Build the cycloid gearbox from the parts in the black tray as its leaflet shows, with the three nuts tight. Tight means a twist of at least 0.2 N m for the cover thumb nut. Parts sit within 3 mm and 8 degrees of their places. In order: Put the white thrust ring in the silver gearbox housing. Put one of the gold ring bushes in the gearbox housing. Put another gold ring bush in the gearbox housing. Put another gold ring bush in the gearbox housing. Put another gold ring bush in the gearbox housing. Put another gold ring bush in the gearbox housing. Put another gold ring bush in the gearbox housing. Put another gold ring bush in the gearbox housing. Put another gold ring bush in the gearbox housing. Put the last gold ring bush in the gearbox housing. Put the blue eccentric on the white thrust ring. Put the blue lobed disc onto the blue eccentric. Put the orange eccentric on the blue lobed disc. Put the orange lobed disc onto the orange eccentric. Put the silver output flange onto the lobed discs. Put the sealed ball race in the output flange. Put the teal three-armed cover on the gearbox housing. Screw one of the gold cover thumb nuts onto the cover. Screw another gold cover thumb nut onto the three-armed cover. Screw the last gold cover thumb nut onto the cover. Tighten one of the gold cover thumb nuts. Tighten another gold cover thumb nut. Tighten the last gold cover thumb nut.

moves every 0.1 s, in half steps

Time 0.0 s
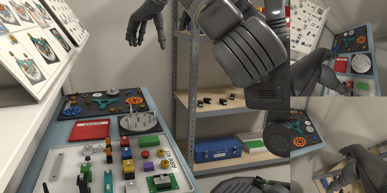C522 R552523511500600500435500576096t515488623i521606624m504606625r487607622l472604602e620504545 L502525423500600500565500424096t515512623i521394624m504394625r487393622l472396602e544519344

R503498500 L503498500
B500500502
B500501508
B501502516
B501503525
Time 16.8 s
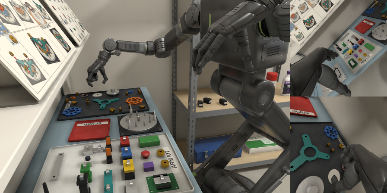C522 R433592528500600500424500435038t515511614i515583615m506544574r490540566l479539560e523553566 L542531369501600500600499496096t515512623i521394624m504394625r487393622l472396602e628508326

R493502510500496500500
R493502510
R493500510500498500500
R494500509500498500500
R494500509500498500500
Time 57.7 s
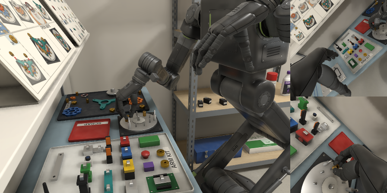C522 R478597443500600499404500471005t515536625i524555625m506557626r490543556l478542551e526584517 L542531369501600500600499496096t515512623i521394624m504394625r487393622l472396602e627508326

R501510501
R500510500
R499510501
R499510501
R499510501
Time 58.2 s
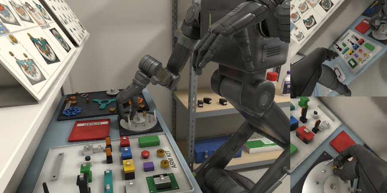C522 R479600443500600499404500471005t515536625i524555625m506557626r490543556l478542551e527585518 L542531369501600500600499496096t515512623i521394624m504394625r487393622l472396602e627508326

R499512501
R499512501
R497512503
R497510503
R497510503
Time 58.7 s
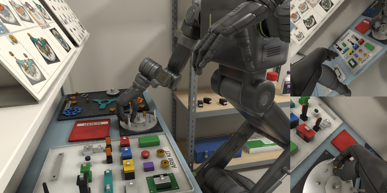C522 R479603443500600499404500471005t515535625i524555625m506556625r490543556l478542551e529585519 L542531369501600500600499496096t515512623i521394624m504394625r487393622l472396602e627508326

Rt501511497i499496499m500495498
R499498501t501513496m500494498
hold
Ri499495498
Rt500512496m499494497
hold
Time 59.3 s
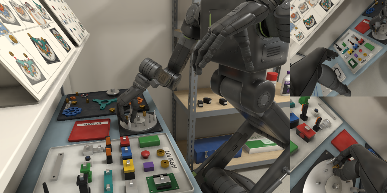C522 R479603443500600499404500471005t516536625i524555625m506556626r490543556l478542551e529585519 L542531369501600500600499496096t515512623i521394624m504394625r487393622l472396602e627508326

hold
R497498503t500507498i499498499m500497499
R497496503t500501500i500499500m501500500
R497494503t500499500i500501500m500501500
R499492501t500499500i500501500m500502500
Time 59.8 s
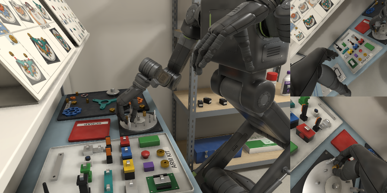C522 R479602443500600499404500471007t516534625i524556626m506557626r490543556l478542551e528585518 L542531369501600500600499496096t515512623i521394624m504394625r487393622l472396602e627508326

R499480501t500499500i500502500m500502500
R499462501t500498500i500503500m500503500
R493440507t499493500i500508500m500508500r500499502l500499501
R485430519500502500500r500500504l501498505
R461452546500506500500t499496499r500499504l500499503
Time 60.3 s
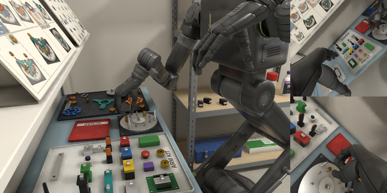C522 R477591445500600499404499472021t515528625i524564626m506565626r490542558l478541553e524583516 L542531369501600500600499496096t515512623i521394624m504394625r487393622l472396602e627508326

R439488572501508499500r500498506l501499505
R425510586501510499500l500499504
R424512590500510500500r500499504
R424512590500510500500l500500502
R425512589500510500500r500500502e492476560
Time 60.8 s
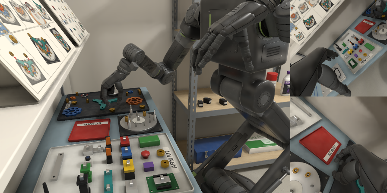C522 R460591465500600500402500480024t515527624i524566626m506566626r490540565l478539559e522579529 L542531369501600500600499496096t515512623i521394624m504394625r487393622l472396602e627508326

R422512589501510501500l501500501
R422512589501510501500
R424512590500510500500
R425512589500510500500
R424512587500510500500
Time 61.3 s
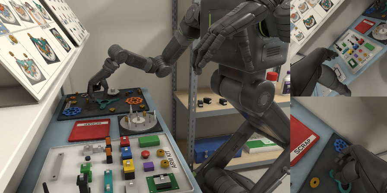C522 R442594485501600500401501487024t515527624i524566626m506566626r490540566l479539560e519573540 L542531369501600500600499496096t515512623i521394624m504394625r487393622l472396602e628508326

R424512587500510503500
R426510587500510503500
R431512583501510501500
R442514566500508500500
R462520544
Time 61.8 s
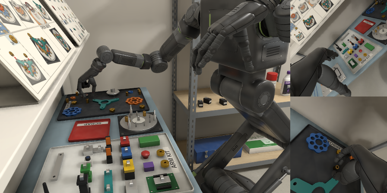C522 R424598507500600500400500496024t515527624i524566626m506566626r490540566l479539560e515568544 L542531369501600500600499496096t515512623i521394624m504394625r487393622l472396602e628508326

R481514523
R494506509501502501500
R500498500
hold
hold
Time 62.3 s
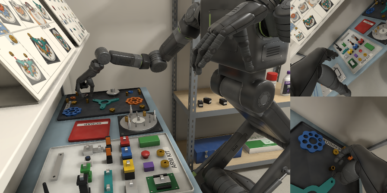C522 R420600511500600500400500498024t515527624i524566626m506566626r490540566l479539560e514568544 L542531369501600500600499496096t515512623i521394624m504394625r487393622l472396602e627508326

R501510496
R504520493499498501500
R503524494
R501520499
R500512500
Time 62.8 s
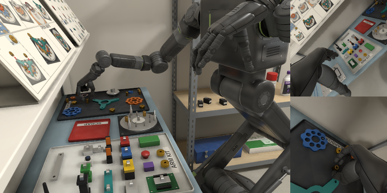C522 R421604510500600500400500497024t515527624i524566626m506566626r490540566l479539560e516569543 L542531369501600500600499496096t515512623i521394624m504394625r487393622l472396602e627508326

hold
hold
hold
Rt500504501i500494500m500494500
hold
Rt500505500i500494500m500494500
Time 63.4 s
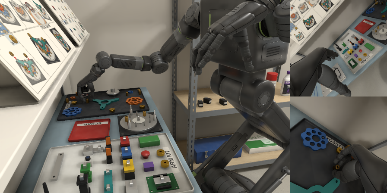C522 R421605510500600500400499497015t515530625i524560626m506561626r490540566l479539560e516569543 L542531369501600500600499496096t515512623i521394624m504394625r487393622l472396602e627508326

Rt500506500i499494500m500494500
Rt500506500i500494500m500494500
Rt500506500i500493500m500494500
Rt500504499i500498499m500498499
Rt500508497i499497498m500496497r500500499l500500499
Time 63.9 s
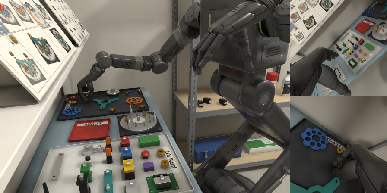C522 R421605510499600500400499497006t515534626i524554626m506557627r490540566l479539560e516569543 L542531369501600500600499496096t515512623i521394624m504394625r487393622l472396602e627508326

Rt501512496i498497498m500494496r500500497l500500497
Rt500509497i499498499m500495497
Ri499497499r500500497l501500497
Rr500500497
Rr500500497l501501498
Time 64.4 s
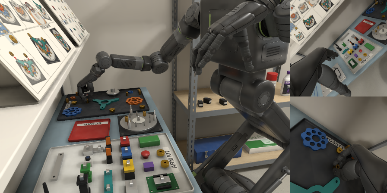C522 R421605510500600500400500497005t516536625i524554625m506557626r490540561l479539555e516569543 L542531369501600500600499496096t515512623i521394624m504394625r487393622l472396602e627508326

Rr500500497l500500498
R501488499
R504468496r500501497l500500498
R521456481
R550462457500496500500
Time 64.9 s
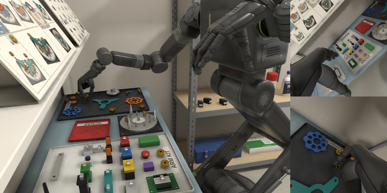C522 R422600508499600500400499497005t516536625i524554625m506557626r490541558l479540553e516569544 L542531369501600500600499496096t515512623i521394624m504394625r487393622l472396602e627508326

R574472435r499501499l500501499
R585476427500494497500t499509497m500494497
R587476425500494497500t499510496i499496498r500501499l500501499
R585478424501494499500t499511496i499495498m500493497r500501499l500501499
R585478424500494500500
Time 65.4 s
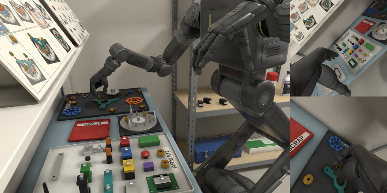C522 R445593489499600500400499492005t515536624i524554625m507557625r490542556l478542551e522574542 L542531369501600500600499496096t515512623i521394624m504394625r487393622l472396602e627508326

R587478422499494499500i499496499r500501499
R588478424499494499500
R587478425500494497500
R587480425501494499500e499518458
R585482424501494499500e499518452
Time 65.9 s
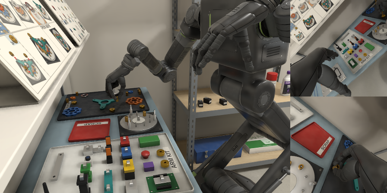C522 R465588471499600500401499487005t515536624i524554625m507557626r490543556l478542551e524579533 L542531369501600500600499496096t515512623i521394624m504394625r487393622l472396602e627508326

R577496432499494499500e508520455
R564518442499496499500e521520464
R543540461
R520550483501498499500t500507498i500498499m499494497
R506544497
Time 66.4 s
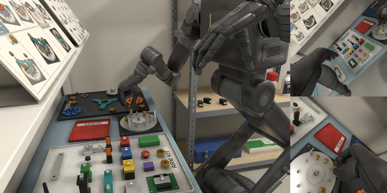C522 R479595459500600501401500484005t515536624i524554625m506557625r490543556l478542551e529584527 L542531369501600500600499496096t515512623i521394624m504394625r487393622l472396602e627508326

hold
Rm500495498
hold
hold
hold
hold
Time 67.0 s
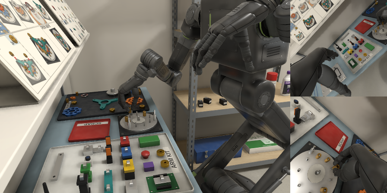C522 R479596459500600500401500484005t515535624i524554625m506557626r490543556l478542551e531584528 L542531369501600500600499496096t515512623i521394624m504394625r487393622l472396602e628508326

R494500503
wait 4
R500500500
hold
R500504500
R499508501
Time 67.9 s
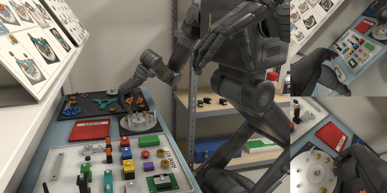C522 R479596459500600500401500484005t515535624i524554625m506557626r490543556l478542551e531584528 L542531369501600500600499496096t515512623i521394624m504394625r487393622l472396602e628508326

R499512501
R499512501
R499512501
R499510501
R499510501
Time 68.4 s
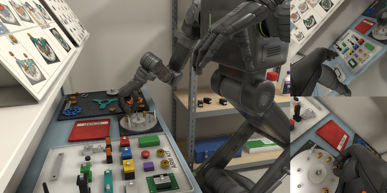C522 R479600459500600500401500484005t515535624i524554625m506557626r490543556l478542551e532584529 L542531369501600500600499496096t515512623i521394624m504394625r487393622l472396602e628508326

R499510501
R499510501
R499510501
R499512501
R499510501
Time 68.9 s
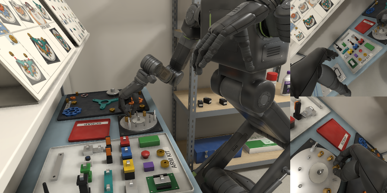C522 R479602459500600500401500484005t515535624i524554625m506557625r490543556l478542551e533584529 L542531369501600500600499496096t515512623i521394624m504394625r487393622l472396602e628508326

R499506501
hold
Rt500509497m500494497
Rt500511497i499497499m500493497
hold
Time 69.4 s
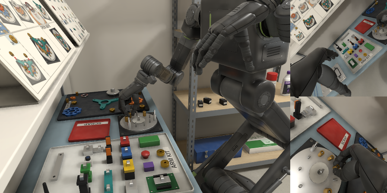C522 R479603459500600500401500484005t515535624i524554625m506557625r490543556l478542551e534584529 L542531369501600500600499496096t515512623i521394624m504394625r487393622l472396602e628508326

Rt500506499i499498500m500497499
Rt500500499i501500500m499500500
R499500501t500499500i500501500m500501500
R499498501t500498500i500502500m500502500
R499488501t500498500i500503500m500502500
R499472501t500497500i500503500m500503500
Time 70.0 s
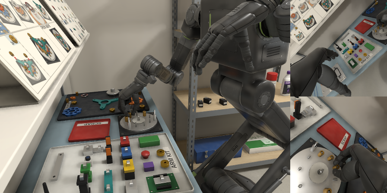C522 R479602459500600500401500484010t515533624i524556625m506559625r490543556l478542551e533584529 L542531369501600500600499496096t515512623i521394624m504394625r487393622l472396602e628508326

R494450506t500494500i500509500m500507500r500499504l500499503
R489430511t500496500
R469434529499498501500i499506500r500497504l501498506
R444462555r500499505l500499503e471474539
R426488576500496503500r500499505l500500503
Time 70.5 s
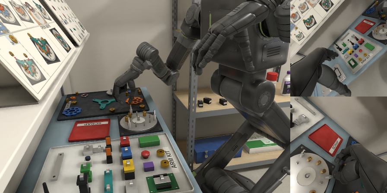C522 R473589464499600500401499483022t515528624i524565625m506566625r490540561l478540556e527581531 L542531369501600500600499496096t515512623i521394624m504394625r487393622l472396602e628508326

R419502583499496504500r500500504l500500502
R418508585499496504500
R416510583499496504500l501500501
R418510582r500500501l501500501
R418512582499498504500
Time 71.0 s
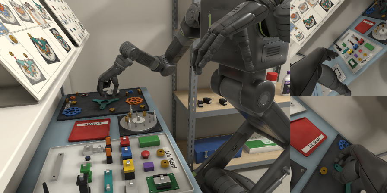C522 R454591483496600499402496480023t515528624i523566625m506566625r490540565l479540558e525573546 L542531369501600500600499496096t515512623i521394624m504394625r487393622l472396602e628508326

R418512582500496506500l500499501
R419512583500496506500
R421510582499496504500
R421510582499496504500
R418510582
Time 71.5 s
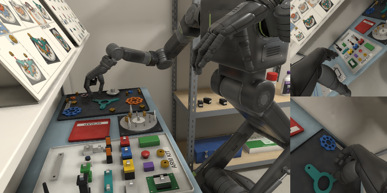C522 R432594506493600498403493476023t515528624i523566625m506566625r490540566l478539560e523566554 L542531369501600500600499496096t515512623i521394624m504394625r487393622l472396602e628508326

R419508580500498506500
R418510582500496506500
R419510580500496506500
R419510580
R421510579501496504500
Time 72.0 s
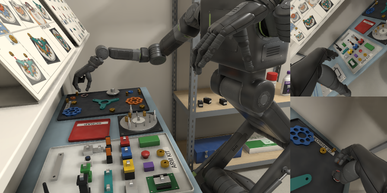C522 R411597527490600498404490473023t515528624i523566625m506566625r490540566l478539560e513559553 L542531369501600500600499496096t515512623i521394624m504394625r487393622l472396602e628508326

R432512568500496506500
R450518549
R471518527
R487510510
hold
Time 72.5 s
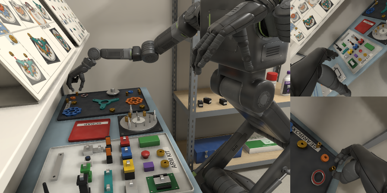C522 R400601538488599497405488472023t515528624i523566625m506566625r490540566l478539560e505555548 L542531369501600500600499496096t515512623i521394624m504394625r487393622l472396602e628508326

hold
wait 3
R501498499
hold
R501496499
hold
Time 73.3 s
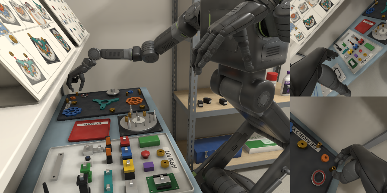C522 R400600538488599497405488472023t515528624i523566625m506566625r490540566l478539560e505555548 L542531369501600500600499496096t515512623i521394624m504394625r487393622l472396602e628508326

hold
hold
R499516499
R500532497
R500528497503500500500
hold
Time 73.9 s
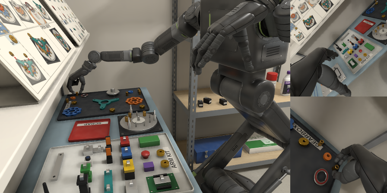C522 R400605538488599498405488472023t515528624i523566625m506566625r490540566l478539560e505556547 L542531369501600500600499496096t515512623i521394624m504394625r487393622l472396602e628508326

hold
hold
R501498499t500503500i500497500m500497500
Rt500505500i500495500m500495500
Rt500505500i500495500m500495500
Rt500504500i500495500m500495500
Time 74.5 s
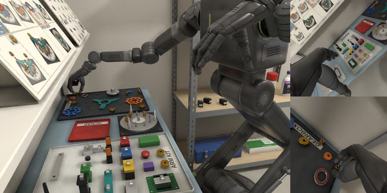C522 R400605538488599499405488472014t515532624i523561626m506561626r490540566l478539560e505556547 L542531369501600500600499496096t515512623i521394624m504394625r487393622l472396602e628508326

Rt500504500i500495500m500495500
Rt500504500i500495500m500494500
Rt499500500i500494500m500497500
Rt500503499i500498499m500498499
Rt500508497i499498498m500497498r500500498l500500499
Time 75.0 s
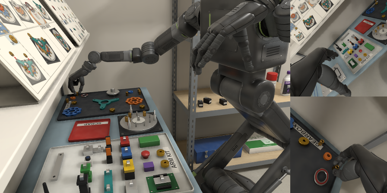C522 R400605538488599499405488472008t515533625i524555626m506557626r490540566l478539560e505556547 L542531369501600500600499496096t515512623i521394624m504394625r487393622l472396602e628508326

Rt501513496i499497498m500496497r500500497l501500497
Rt501513496i499495498m500495497r500500497
Rt501511496r500500497l501501497
Rt501510497r500500497
Rr500500497l501501498
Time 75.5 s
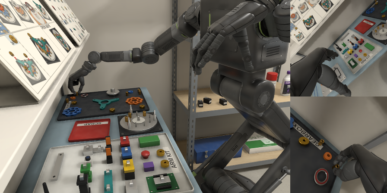C522 R400605538488599499405488472005t516536624i524556625m507557625r490540562l479540556e505556547 L542531369501600500600499496096t515512623i521394624m504394625r487393622l472396602e628508326

R501494499r500500497l500500498
R503478497
R510460490500498500500t500507498i499496499m499496499r500501497l500500498
R535460464500488500500l500501498
R563470438499478499500
